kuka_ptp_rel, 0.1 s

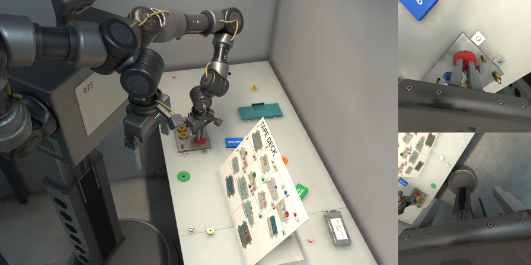R joints 160 16 -126 125 -40 49 -161, 364 -130 554, 0 0 -100, 0 -100 0, 110. L joints 56 66 -117 126 -44 -42 -65, 220 382 42, -1 0 -100, -35 -94 0, 11. Torso joints 930. Base. Camera 746 -619 1231, -33 61 -72, 88 48 1

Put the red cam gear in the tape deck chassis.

R: PTP_REL {A1 -0.05, A2 -0.07, A3 -0.01, A4 -0.09, A5 0.00, A6 0.02, A7 -0.02}
L: PTP_REL {A1 -0.17, A2 -0.07, A3 0.03, A4 -0.31, A5 0.28, A6 0.11, A7 -0.28}
L: GRIP(0.0)
